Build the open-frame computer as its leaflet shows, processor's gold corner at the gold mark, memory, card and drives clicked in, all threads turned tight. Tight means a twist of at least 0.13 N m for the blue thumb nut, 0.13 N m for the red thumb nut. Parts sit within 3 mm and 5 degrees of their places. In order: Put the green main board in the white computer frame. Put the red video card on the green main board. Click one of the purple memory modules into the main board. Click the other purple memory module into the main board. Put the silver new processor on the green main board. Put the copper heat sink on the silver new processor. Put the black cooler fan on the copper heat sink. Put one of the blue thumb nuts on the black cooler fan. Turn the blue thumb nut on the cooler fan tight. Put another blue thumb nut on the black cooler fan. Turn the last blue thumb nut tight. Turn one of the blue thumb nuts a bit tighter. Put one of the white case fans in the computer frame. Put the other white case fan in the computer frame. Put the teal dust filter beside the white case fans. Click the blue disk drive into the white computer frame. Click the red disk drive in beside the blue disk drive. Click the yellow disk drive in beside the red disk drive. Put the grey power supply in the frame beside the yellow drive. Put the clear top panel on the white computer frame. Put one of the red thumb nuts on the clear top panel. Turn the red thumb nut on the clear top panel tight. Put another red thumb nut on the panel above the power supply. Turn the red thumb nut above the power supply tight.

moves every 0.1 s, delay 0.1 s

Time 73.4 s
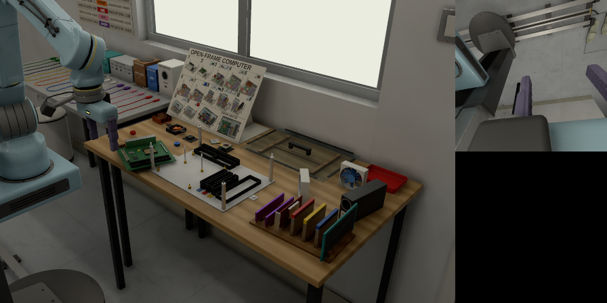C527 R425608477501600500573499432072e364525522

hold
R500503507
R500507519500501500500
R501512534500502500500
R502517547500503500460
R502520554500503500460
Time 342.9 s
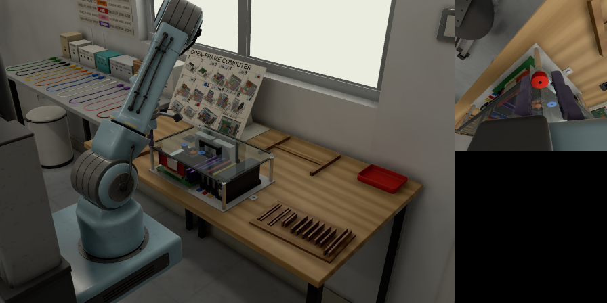C527 R440656567500600501474499596028e471548517

hold
R498500500500522500490
R495500500500545500500
R494499501500554500500
R494499502500555500500
R495499503500557500500
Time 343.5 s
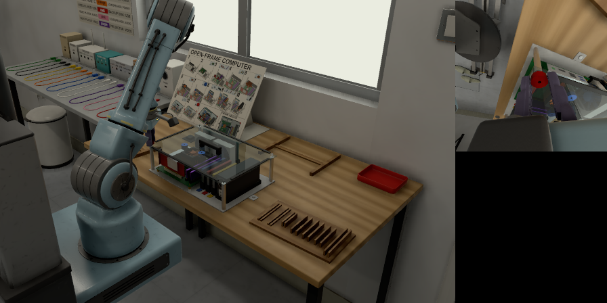C527 R438656567500600500536500593022e463545518

R496499504500558500494
R497499505500559500500
R498499505500558500500
R499499506500558500500
R501499506500558500500e484498503
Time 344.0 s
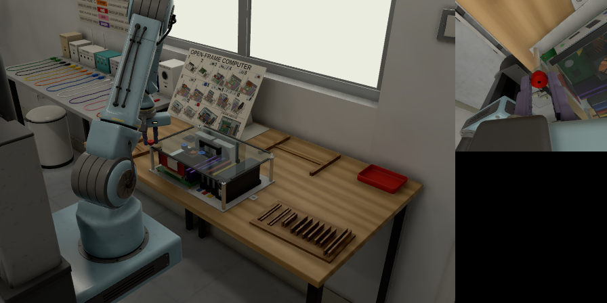C527 R436657569500600500599500511022e452543519

R502499506500559500500e484498502
R503499505500558500500e483498502
R504499504500558500500e483498502
R505499503500558500500e483499502
R506499502500558500500e483499501
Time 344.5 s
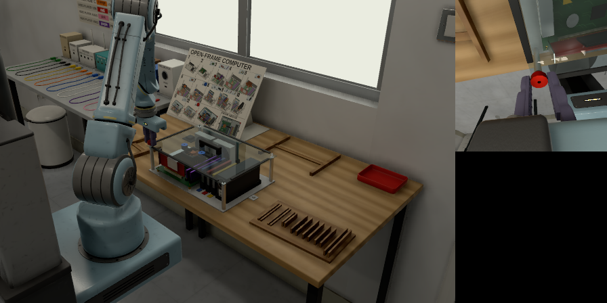C527 R437657572500600501555501416022e443542520

R507499501500558500500e484499501
R506499500500554500500e485499500
R506499499500545500500
R504499498500534500500
R503499498499521500510
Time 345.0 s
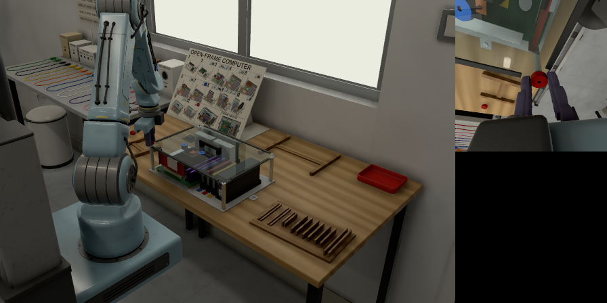C527 R440657572500600501462501407022e435541521

R501499500499494500506
R498499502500463500500
R495500502500446500500
R493501501500441500500
R493501499500442500500
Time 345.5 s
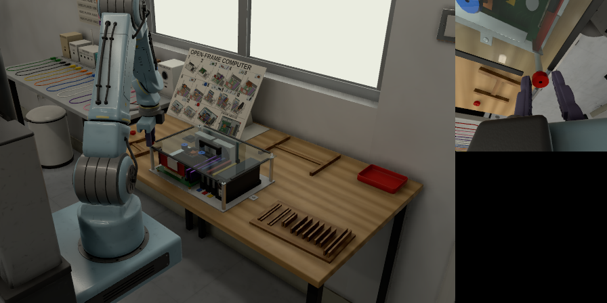C527 R439656573500600500509500400028e440542521

R494500497500442500500
R495500495500441500500
R496500495500442500500e519501497
R497500494500442500500e520502497
R498500494500442500500e519502497
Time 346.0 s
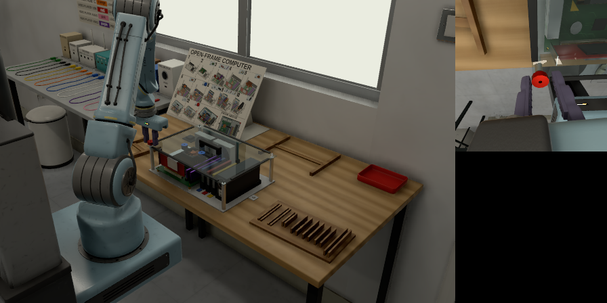C527 R436656571500600500593500463028e450543520

R499500493501442500500e519502497
R501500493501442500500e520503497
R503500494500442500500
R504501495500441500500
R505500495500442500500
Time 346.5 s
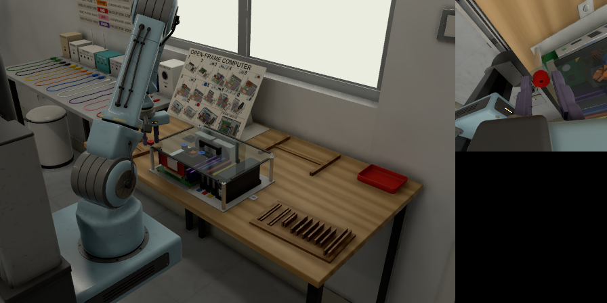C527 R436656567500600501575500566028e461544518

R506500496500444500500
R506500498500449500500
R505500500500455500500
R504500501500465500500
R502500502500477500490
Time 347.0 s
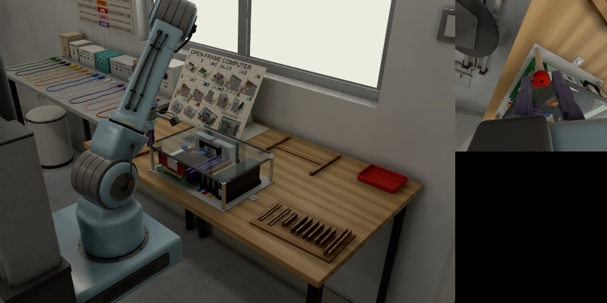C527 R439656566499600501490499599028e470548517

R499500502500501500500
R497501501500530500500
R496501500500549500500
R495501501500555500500e482494501
R496500502500557500494e482495502
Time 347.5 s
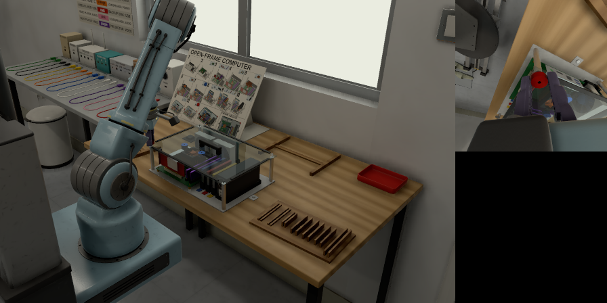C527 R438656567499600501528499596022e465546518

R496500503500558500500
R497500503500558500500
R498500504500559500500
R499500504499559500500
R500500504499558500500
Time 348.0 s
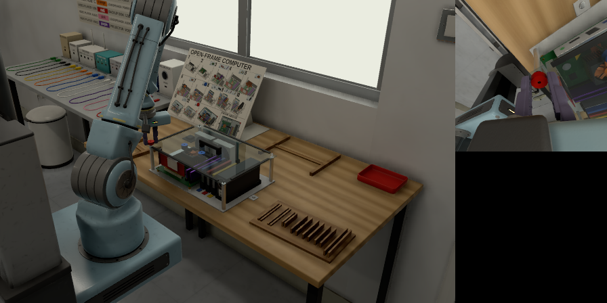C527 R436656569500600501598500520022e453543519

R501500504499558500500
R503500504500559500500
R503500503500554500500
R503500502500538500500
R502500500500525500500
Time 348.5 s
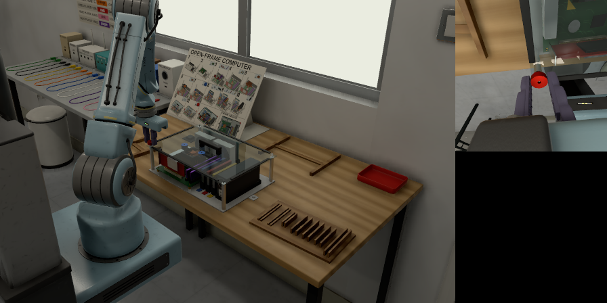C527 R437656572500600501568501427022e444542520

R502500500500520500500
R502500500500519500500
R502500500500519501500
R502500500500525501500
R504500500500540500500
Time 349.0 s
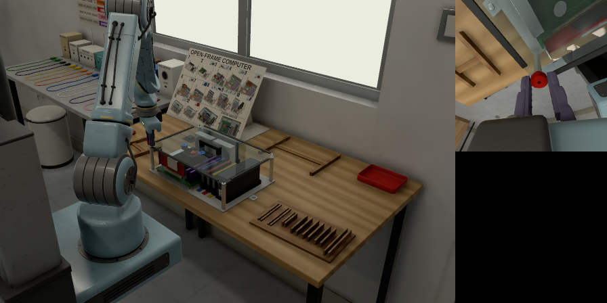C527 R438656572500600501534501406022e441542520

R505500499500550500500e488500501
R505500499500548500500e489500501
R504500498500539500500
R502500498500527500500
R501500499500516500500
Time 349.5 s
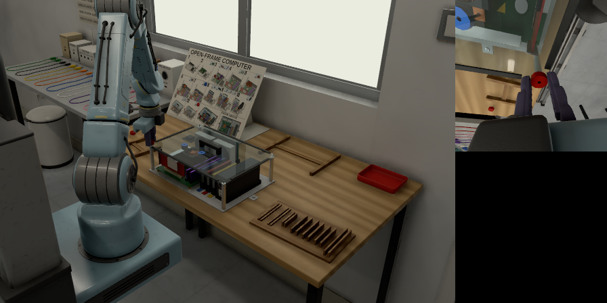C527 R440656572500600501457501410022e435541520

hold
R500500499500501500500
hold
hold
R498500502500475500510
R496500503500451500506
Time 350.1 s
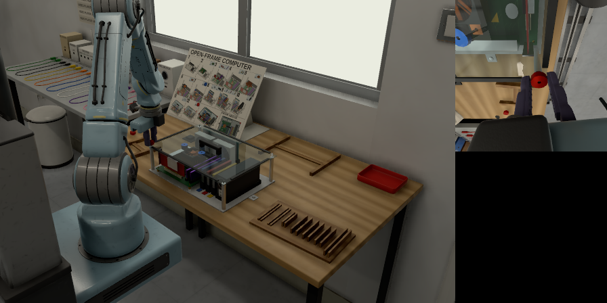C527 R441656572500600501452501412022e435541521

R494500502500441500500
R493500500500442500500
R494500499500442500500
R495500497500441500500
R495500496500442500500e519502498
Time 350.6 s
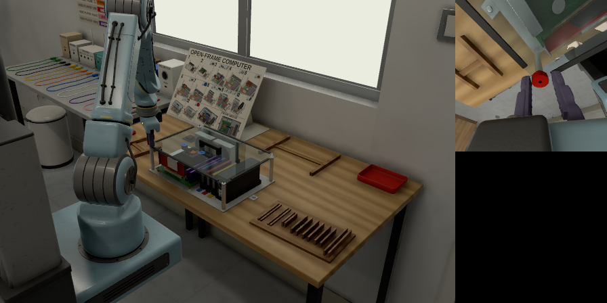C527 R437656572500600501556501417028e444542520

R496500495500442499500e519502498
R497500494500442500500
R498500493500442500500
R501501493500442500500
R502501493500441500500
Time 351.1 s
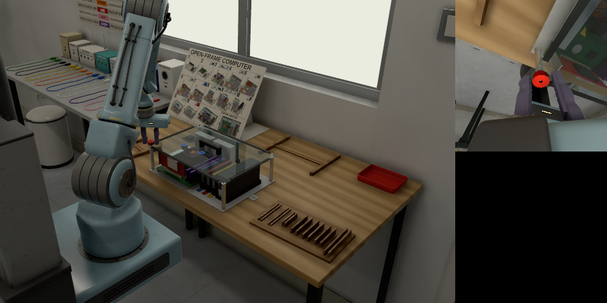C527 R436656569500600501599500512028e455543519

R503500494500442500500
R504499495500443500500
R505500496500443500500
R506501497500444500500
R505500498500450500500
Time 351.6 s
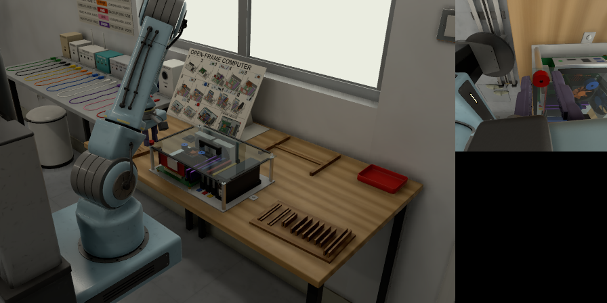C527 R438657566500600501535499594028e466546518

R505500500500457500500e520508498
R504500501500468500500
R502500502500483501490
R498500502500511501500e487495501
R496501501500538500500
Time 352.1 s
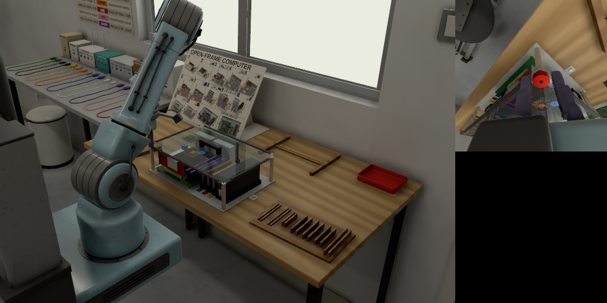C527 R440657566499600501480499598025e470548517

R495500500500552499500
R494500501500556500500
R495500502500557500495
R496500503500558500500
R497500504500558500500
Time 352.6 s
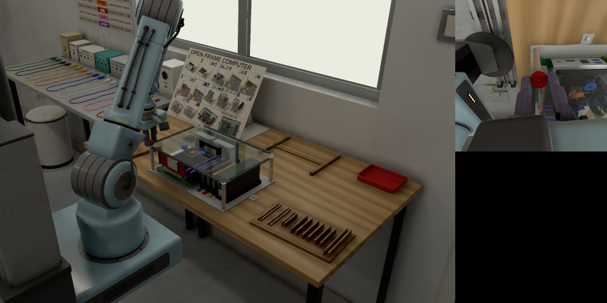C527 R437657568500600501570499572022e457543518

R497500505500559500500
R499500505500559500500
R500500505500558500500
R502500505500559500500
R503500505500559500500
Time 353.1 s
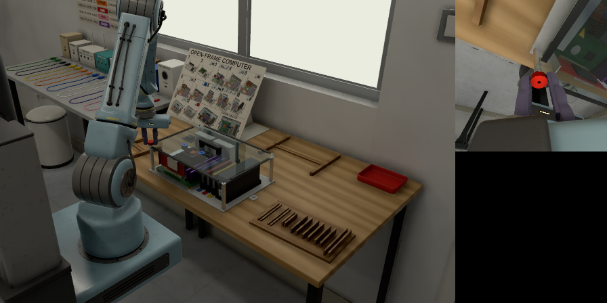C527 R436657570500600501595500470022e445542520

R504500504500558500500
R505500503500558501500
R506500502500559501500
R506500501500558500500
R506500500500553500500
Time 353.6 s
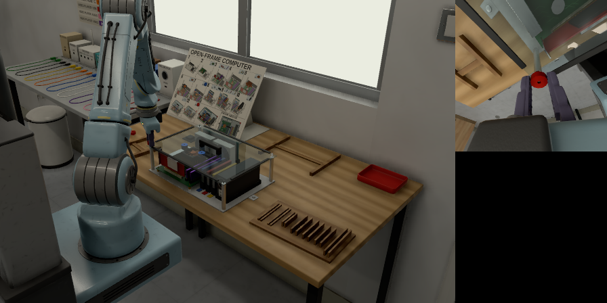C527 R439657572500600501516501401022e436542521

R505500499500546500500
R504500498500535500500
R503500498500523500510
R501500500500497500506e505499500
R497500502500465500500e514500501
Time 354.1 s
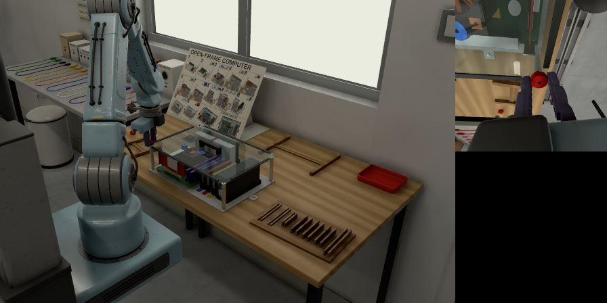C527 R441657572500600501452501412028e432542521

R495500502500446500500
R493500501500442499500
R493500499500442499500
R494500498500442500500
R495500496500441500500
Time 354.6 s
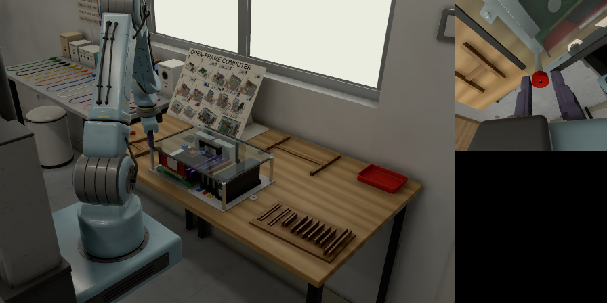C527 R437657572500600501548501413028e441542521

R496500495500442500500
R496500494500442500500
R498500493500442500500
R500500493500442500500e522502497
R501500494500442500500e523503497
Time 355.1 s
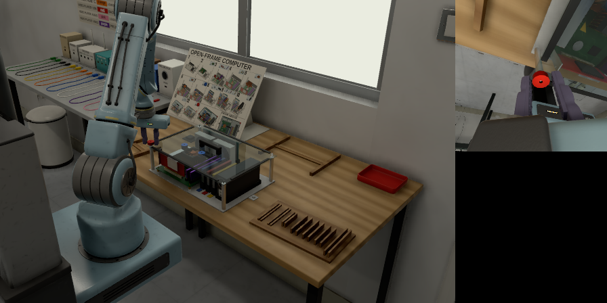C527 R436657569500600501600500504028e451542519

R503500494500442500500e522504497
R503500494500443500500e521504497
R505500496500443500500e521505497
R506500497500444500500e522506497
R506500497500448500500
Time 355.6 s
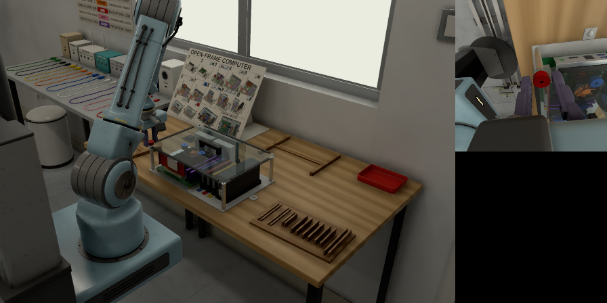C527 R437657567500600500542500591028e463545518

R505501499500454500500
R504501501500464500500
R502500502500476500500
R501500502500487500500
hold
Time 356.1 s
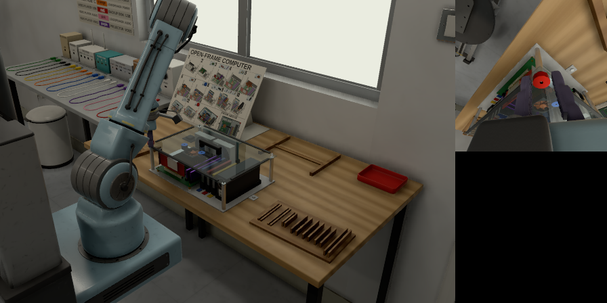C527 R439657566500600501476499597028e469547518

R501500500500499500500
R500500500
hold
R499500500500512500490
R497500500500534500500
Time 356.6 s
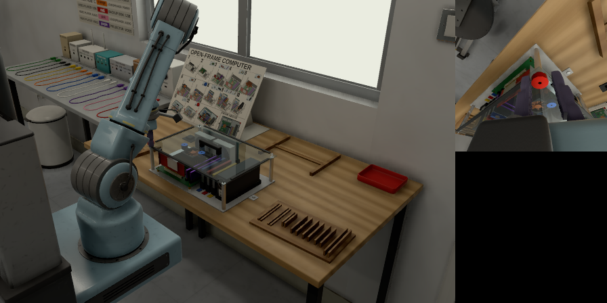C527 R440657567500600500480499598025e469547518

R495500500500549500500
R495500501500554500500
R495500501500555500500
R495500502500558500495
R496500503500558500500
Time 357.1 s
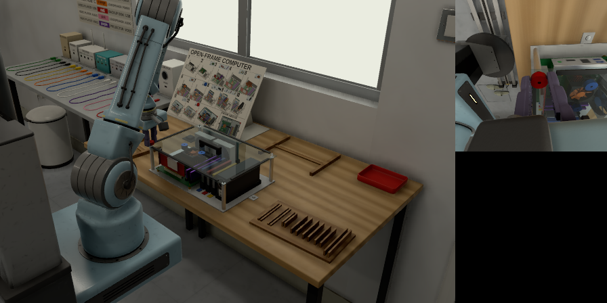C527 R437657568500600501572500570022e458544518

R497500504500558500500
R498500505500559500500
R500500505500559500500
R501500505500558500500e484499502
R502500504500558500500
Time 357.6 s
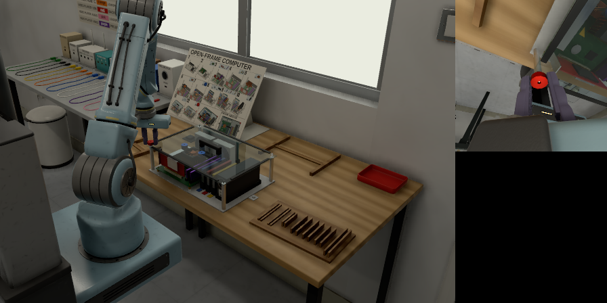C527 R436657570500600501595500468022e447542520

R503500504500559500500
R504500503499558500500
R505499502499558500500
R505499501500559500500
R506499500500556500500
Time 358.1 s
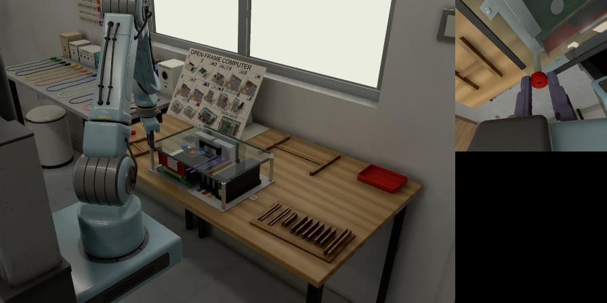C527 R439657572500600501514501401022e437542521

R505499499500550500500
R504499498500540500500
R503499498500527500500
R501499499500509500510
R498499501500479500506
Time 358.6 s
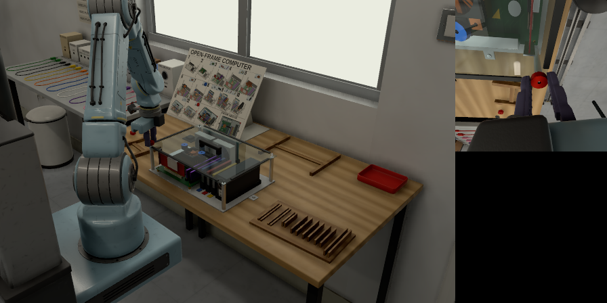C527 R440657572500600501454501411024e432542521

R496500502500453500500
R494500501500442500500
R493500500500440500500
R493500498500440500500e520500499
R494500497500441500500e520500499
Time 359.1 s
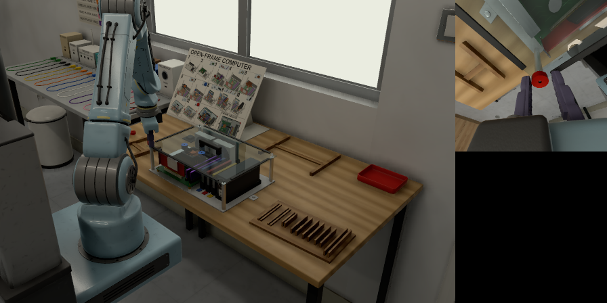C527 R437657572500600501551501414028e441542521

R496500496500442500500e518501498
R496500494500442499500e518501497
R498500493500443499500e518501497
R499500493500441500500
R501500494500442500500
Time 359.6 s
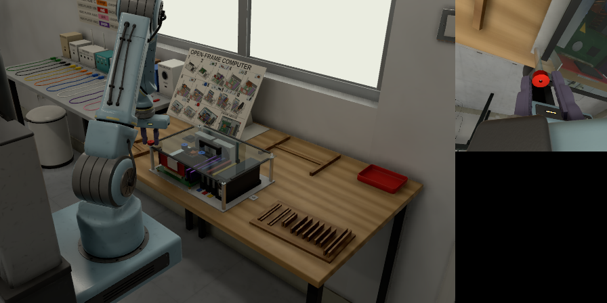C527 R436657569500600501600500506028e451542519

R502500494500442500500
R503500494500442500500
R504501495500442500500
R505500496500443500500
R506500497500446500500
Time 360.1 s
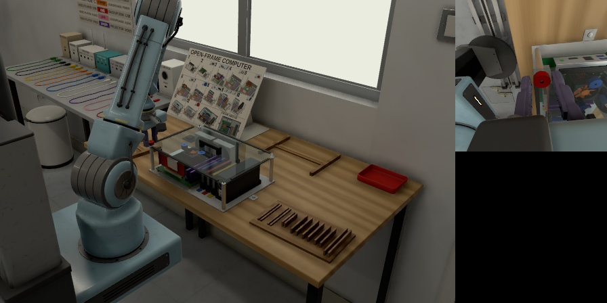C527 R437657566500600501541499591028e462544518

R506500499500451500500
R505500500500460500500
R503500502500472500500
R501501502500482500500
R500500502500492500500
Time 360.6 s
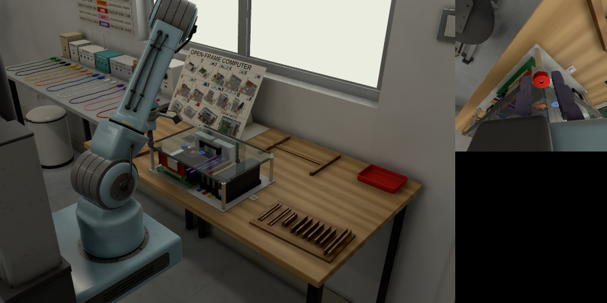C527 R439657566500600501476499597028e469547517

hold
R500500500500500500500
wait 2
R500500500500504500490
R498500500500523500500
R496500500500543500500
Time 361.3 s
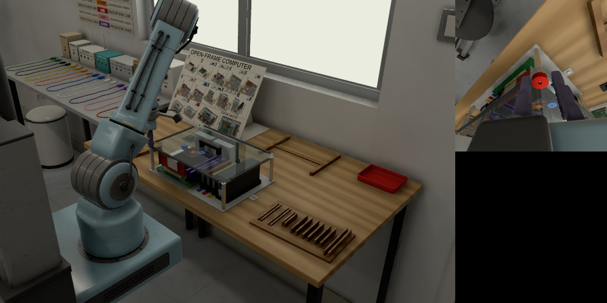C527 R439657567500600501480499598025e468547518

R495500500500553500500
R495500501500556500500
R495500502500557500495
R496500502500557500500e483496502
R497499503500557500500e484497502
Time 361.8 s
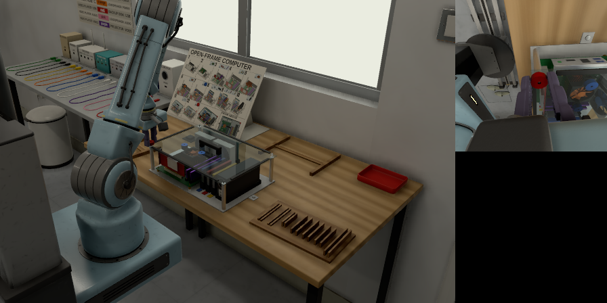C527 R437657568500600501572499569022e457543519

R500500500500500500500
hold
hold
hold
hold
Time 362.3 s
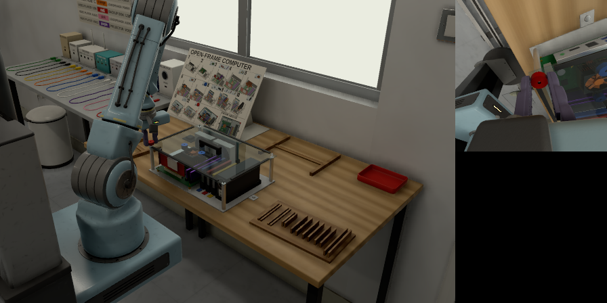C527 R437657568500600501579499561022e457544519

R500500500500499500490
R500499500500502500500
R500499500500505500500
R500498501500507500500
R500498501500507500500
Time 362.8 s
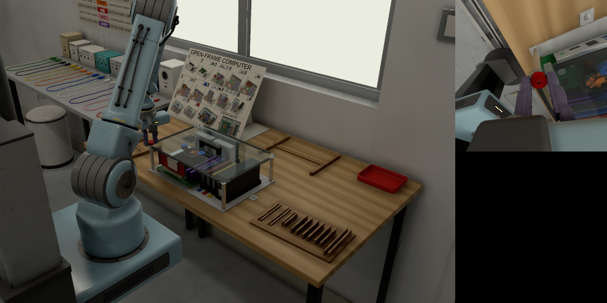C527 R437657568500600501582500557021e457543519

R500499500500506500500
R500499500500505500500
hold
hold
R500499500500501500510
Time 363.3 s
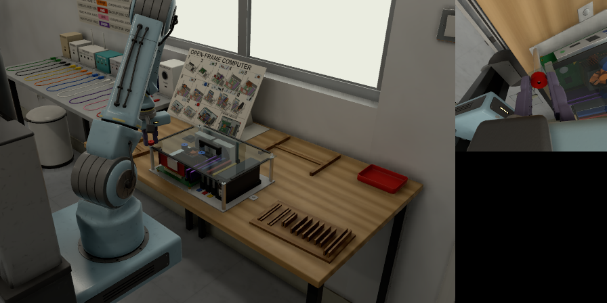C527 R437657568500600501585500552021e456543519

R500499500500501500506
hold
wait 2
R500499500
R500498500
R499491500
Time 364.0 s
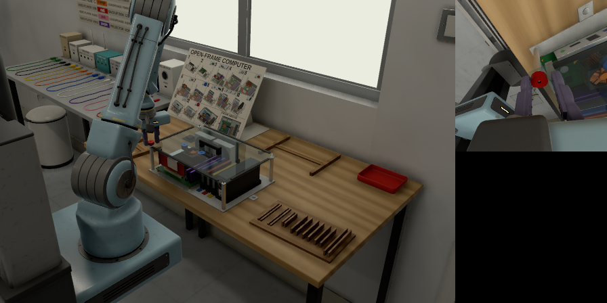C527 R437656568500600501586500551027e456543518

R499484502
R496483513500499500500
R492488528500498500503
R488497539500498500500
R488504541500498500500
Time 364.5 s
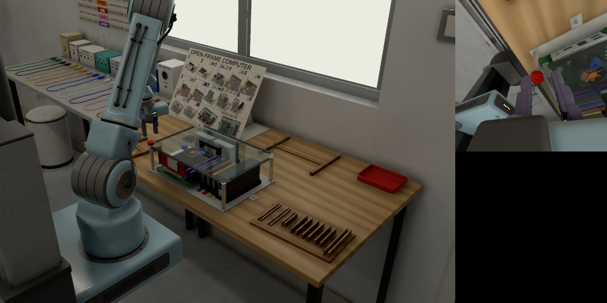C527 R434650576500600501585500553030e455545521

R490506534500498500500
R494504523
R496502513500499500500
R498501507
hold
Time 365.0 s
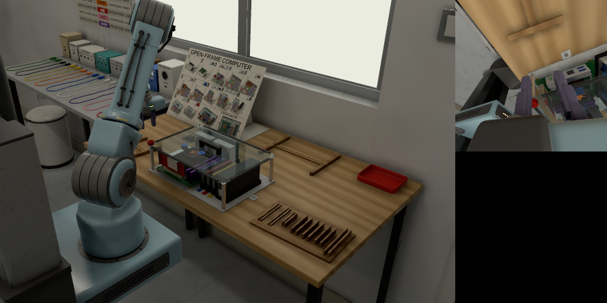C527 R430652590500600500583500555030e453551529

hold
hold
B500504500
B500517500
B500532500
B500542500
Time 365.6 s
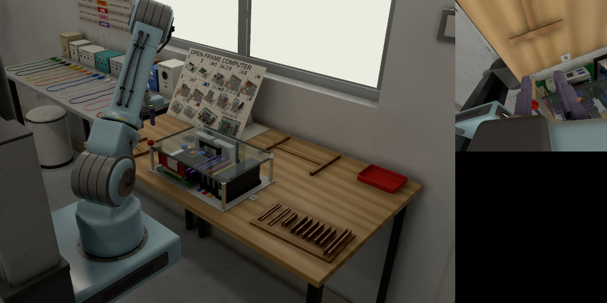C527 R427652593500600501584500555030e449551534

B500542500
B500534500
B500518501
hold
hold
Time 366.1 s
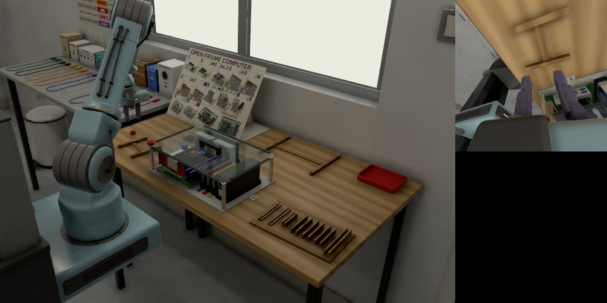C527 R414652605500600500583500555030e438551544

hold
hold
hold
R497507511500501500500
R494514524500502500500
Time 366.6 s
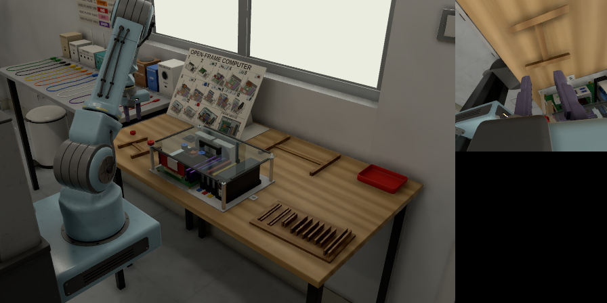C527 R415652605500600501584500555030e438553545

R490523538500504500500
R487528546500505500500
R486531550500505500500
R487530549500506500500
R489524539
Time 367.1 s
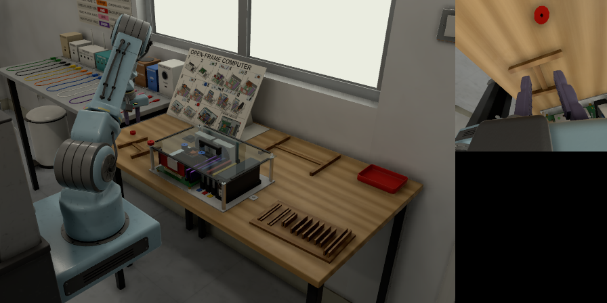C527 R409666627500600500588500548030e430575563

R492518527501502500500
R496511516
R499506507
R500503502500501500500
hold
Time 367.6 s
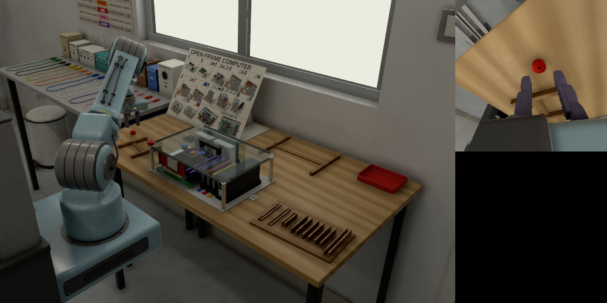C527 R406673638500600500589500545030e426585568

hold
hold
R500506500501499500500
R500512500
R500515500
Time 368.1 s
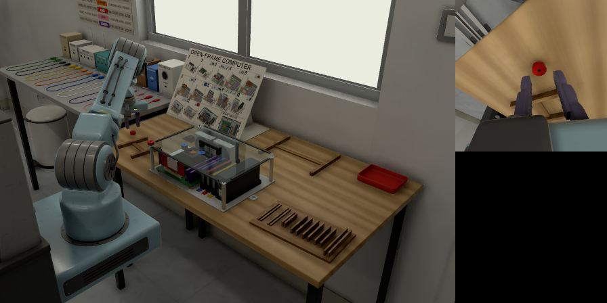C527 R406676638500600501589500545030e426586569

R500513500
R500509500
R501506501
R501504501
hold
